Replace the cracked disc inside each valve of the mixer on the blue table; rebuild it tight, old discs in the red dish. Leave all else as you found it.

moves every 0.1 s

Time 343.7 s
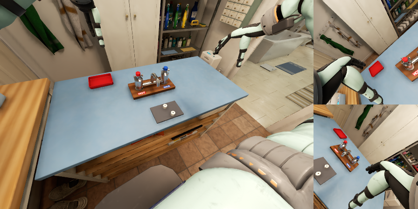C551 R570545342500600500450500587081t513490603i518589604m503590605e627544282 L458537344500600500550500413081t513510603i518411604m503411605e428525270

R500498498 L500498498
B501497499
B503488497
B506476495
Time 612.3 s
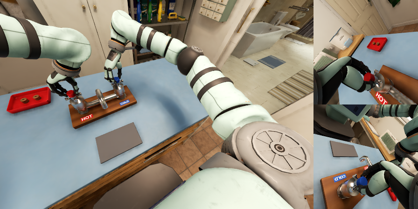C552 R464583344500600500449500414020t513523604i521555605m505556605e537548331 L426583319500600500597500525021t513478605i520446606m506445606e425510260

R501498499500503500500 L500498499500503500500t500489497i499506498m499507498
R500498499501517500500 L500498499500517500500
R500498499501533500500t500511497i498492498m500495498 L500498499499533500500
R501498499501545500500t500512497i498491498m499494498 L500498498500544500500i499506499
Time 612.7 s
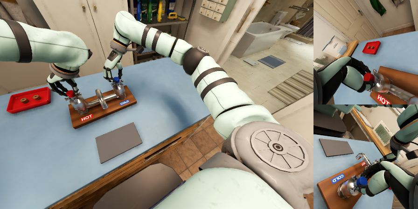C552 R464583344501600501428501430019t513524604i521555606m506556605e544549333 L426583319500600499600500498019t513478604i520446605m505445606e419510257

R500498499500551500500t501513496m499493498 L500499498500550500500t501487496i499507498m500508497
R500498499500553501500i498490497 L500499499500553500500t501485496i499508498
R500498499501553501500 L499499499500553499500t500485496
R500498499500553501500t501513496 L499498498500553499500m500508497e460524468
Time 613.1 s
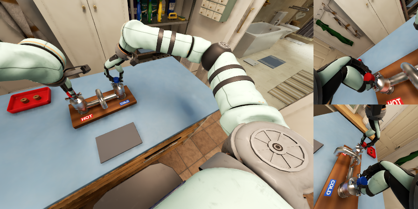C552 R464583344502600501400502502019t513524604i521554606m505556605e559543333 L426583320500600499569500428019t514478604i520447605m505446606e399517245

R500498500500553501500 L499499499500553499500
R501498499501553501500 L499499499500553499500
R501498499501553501500 L499498498500553499500
R500498500500553501500 L499499499500552499500
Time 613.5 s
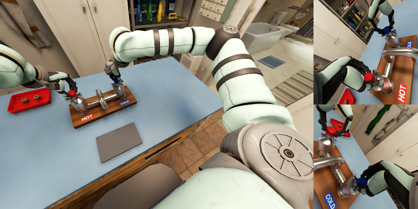C552 R464583344501600500433500574019t514523604i521554606m505555605e555532332 L427583319499600499495499400019t514477604i521447606m505446606e388527233

R501498500500553500500 L499499499501552499500
R501498499501553500500 L499498500501553499500
R501498500501553500500 L499498500500553499500
R501498500501553500500 L499498500499553499500
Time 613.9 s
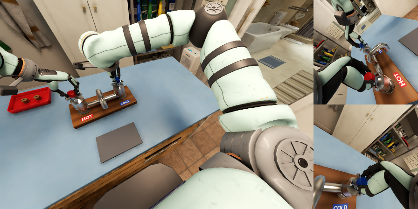C552 R464583344501600500507500600019t514523604i521554605m505555605e535521327 L426583319499600500425499434019t515477604i521446606m505445606e387540236

R501498499501552500500 L500498500499552499500t497486496i498509497
R501498499500545500500e457484472 L500498500500545499500e525517537
R502498499500535500500e463483471 L501498500500536499500e524517531
R502497499501519500500 L501498500500520500500
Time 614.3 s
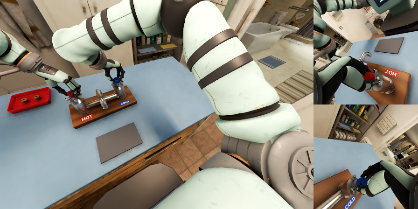C552 R464583344501600500568499573019t513523604i520553605m505555605e517512314 L426583319500600500400500496019t515476604i521445606m505445606e395547250

R501497499501506500500t500515496i498492498m500496498
L501498500500501501500
hold
R502498499t500511497i499494498m500496498 Lt498490497i499508498m500508497
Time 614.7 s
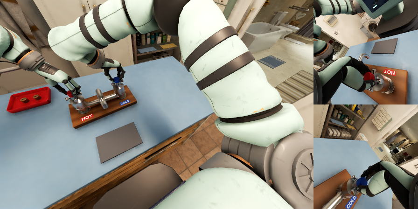C552 R464582344501600501572499569019t513523604i520554606m505555605e515512312 L426583319500600500400500502019t514476604i521445606m505445606e397547251

Rt500504499i500498499m500498499 Lt499497499i500503499m500503499
Rt500499500i500501500m500501500 L501498500499499500500t500501500i500499500m500499500
R502498499499499500500t500499500i500501500 Lt500501500i499499500m500499500
Rt500498500i500502500m500502500 Lt500502500i499498500m500498500
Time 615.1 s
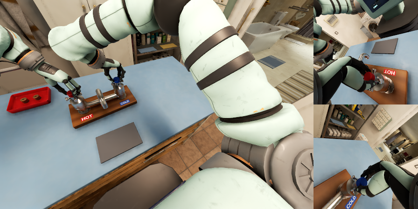C552 R464582344501600501572499569022t513521604i520555606m505557605e516512313 L426582319500600500400500502022t515477604i521443606m506443606e397547251

R501498499500499500500t500498500i500502500m500503500 L501498499500499500500t500502500i500498500m500498500
R501498499500496500500t500495500i500507500m500506500 L501498499500496500500t499506500i500494499m500494499
R501499499500482500500t500495500 L501499499500482500500i500494499
R502499499500467500500t500497500m500503500 L502499499500467500500t499504500i499496499m500497499
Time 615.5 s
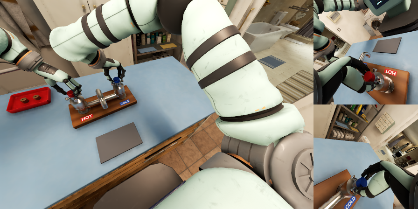C552 R464582344501600501563499578032t513517605i520561606m505562605e518511314 L426583319500600500401500489031t514482604i521438605m506438606e394548248

R502498499499456500500 L502498499500456500500t499502500i499499500
R501498499499450501500 L502498499500450500500t499501500
R502499499499448501500 L501498499500448500500
R502499499500448500500e547521521 L501498499501447500500
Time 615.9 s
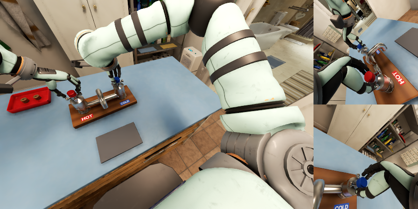C552 R464582344501600500494500600034t513516604i520563606m505562605e537515325 L426583319499600499433499425034t513484604i520437605m506437605e386544235

R502499500500447500500 L502498499501448500500
R501499500499447500500 L502498499501448500500
R501499500499448500500 L501499500500447500500
R501499500499448501500 L501498501500447500500
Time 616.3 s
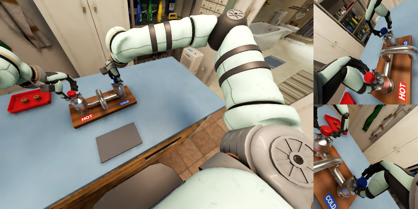C552 R464582344502600501424501565034t513516604i520563606m505562605e555526330 L426583319500600499508499400034t513484604i520437605m506437605e387532234

R501499501499447501500 L500498500501447500500
R501499501499447500500 L500498499501447501500
R500499500499448500500 L500498499500447501500
R500499499499448500500 L500498500499447501500
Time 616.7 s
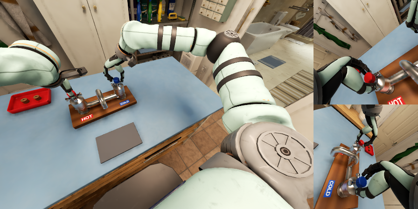C552 R464582344502600501400502500034t513516604i520563606m505562605e558538333 L426583319501600500570500429034t513484604i520437605m506437605e398522246

R500499498499447500500 L500498499499447501500
R500499498499448500500 L501497499499448501500
R499498498499455500500e456515496 L501497499500455501500e547484525
R499498498500465500500e460515494 L501498498500465501500e544485518
